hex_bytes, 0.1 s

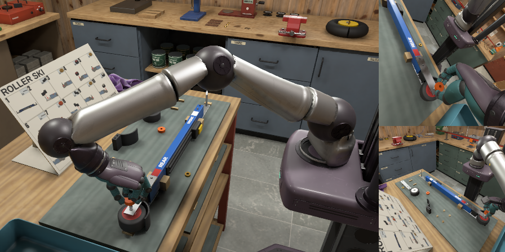R -138 564 541, 0 100 0, 97 0 26, 20, tips 15 29 124, 24 63 125, 7 64 125, -10 42 56, -22 42 51. Base. Camera 676, 0 55 83, 100 -1 0

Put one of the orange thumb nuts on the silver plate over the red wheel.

801804813800800800F2B800800800800800800800800800800800800800800800800800800
